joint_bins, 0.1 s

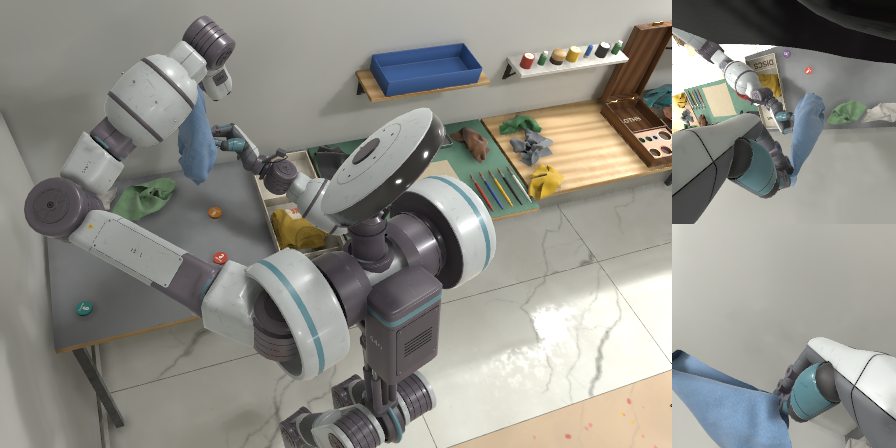R joints 35 20 -29 102 126 -3 2, 749 21 356, 25 90 35, 96 -29 5, 0, tips 22 50 153, 32 62 155, 5 58 153. L joints 107 33 -63 110 75 -92 -95, 717 29 600, 91 -5 -41, 40 38 83, 0, tips 19 -51 153, 30 -61 154, 6 -58 153. Torso joints 523. Base. Camera -381 511 1531, 45 -42 -78, -58 -81 10

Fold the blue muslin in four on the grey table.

128 128 128 128 128 128 128 0 128 128 128 128 128 128 128 128 128 122 125 136 128 123 121 126 0 128 128 128 128 128 128 128 128 128 128 128 128 128
